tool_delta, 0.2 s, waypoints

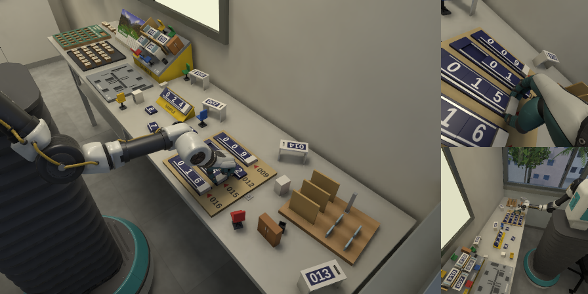R -12 722 645, 0 100 1, 77 0 64, 35, tips 14 23 124, 23 73 125, 6 73 125, -10 43 56, -22 42 51. Base. Camera 754, -1 68 74, 100 1 0

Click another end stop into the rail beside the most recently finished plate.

R501499504500500500486t504542482i499477493m499479492r500500500l501499501 B499500500
